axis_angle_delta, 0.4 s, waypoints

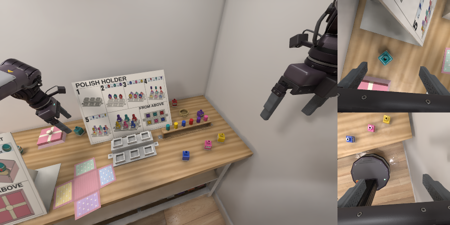R 352 -348 342, 0 0 -100, 0 -100 0, 110. L 641 390 108, 6 -24 -97, -93 -36 2, 100. Base. Camera 138 -12 578, 73 -11 -68, -14 -99 0

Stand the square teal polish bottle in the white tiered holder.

right position: 0.0 0.0 0.0
left position: -0.1 0.0 -3.4; rotation: -0.04 -0.34 -0.94 4.9
base: 0.0 0.0 0.0
